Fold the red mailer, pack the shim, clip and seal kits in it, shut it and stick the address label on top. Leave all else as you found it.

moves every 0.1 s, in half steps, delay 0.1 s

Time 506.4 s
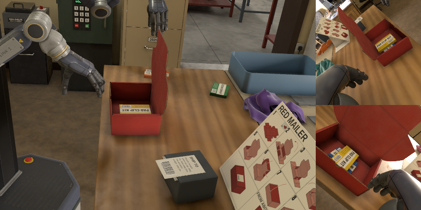C529 R453629497500600500598500520088t515495624i521598626m504599625r487599622l472599605e368626483 L506613616499600500486500599096t515512623i521394624m504394625r487393621l472396602e445603660

L526590514500522497500
L513604507499514499500
L503606503e483528489
L497606500501500499500e480530489
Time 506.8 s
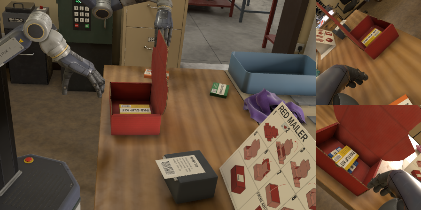C529 R453629497500600500598500520088t515495624i521598626m504599625r487599622l472599605e368626483 L512632619500600499503501600096t515512623i521394624m504394625r487393621l472396602e446604657

L497598500e483528486
L497560500
L497520500
hold
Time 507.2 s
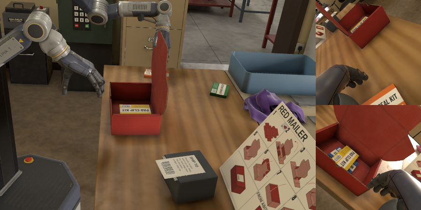C529 R453629497500600500598500520088t515495624i521598626m504599625r487599622l472599605e368627483 L512651619500600500503500600096t515512623i521394624m504394625r487393621l472396602e442610655

hold
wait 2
L499498499
L499496499
hold
